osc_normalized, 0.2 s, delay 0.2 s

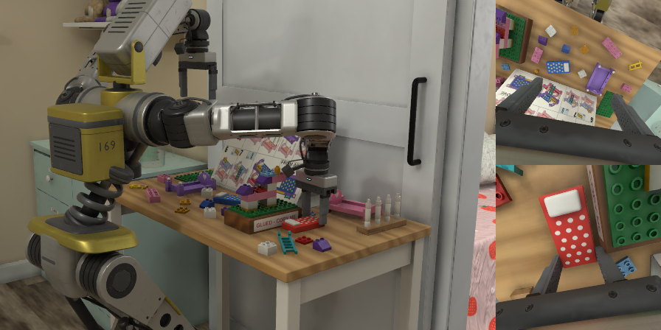R 400 -335 23, 0 1 -100, 19 98 1, 54. L 338 48 323, 0 0 -100, 0 100 0, 110. Base. Camera -848 -1238 498, 72 66 -21, 68 -74 1

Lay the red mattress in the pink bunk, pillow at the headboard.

[0.005, -0.004, 0.078, -0.005, 0.005, -0.015, 0.20, 0.000, 0.000, 0.000, 0.000, 0.000, 0.000, -1.00, 0.000, 0.000, 0.000]
